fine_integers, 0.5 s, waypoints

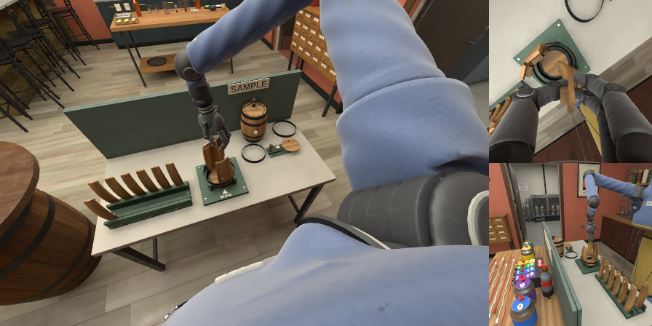R 690 -235 285, -15 -11 -98, -76 -62 19, 3, tips 0 -13 176, 15 12 178, -15 13 177. Base. Camera 124 -44 890, 54 -31 -79, -50 -87 0
68978,-23474,28452,26826,-12719,-1371,292,0,-1315,17560,1517,1187,17770,-1517,1266,17732,0,0,0

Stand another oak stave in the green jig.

65536,-30070,28525,27672,-10521,-1132,0,0,881,16450,1517,-577,17003,-1517,-340,17015,2,18,6
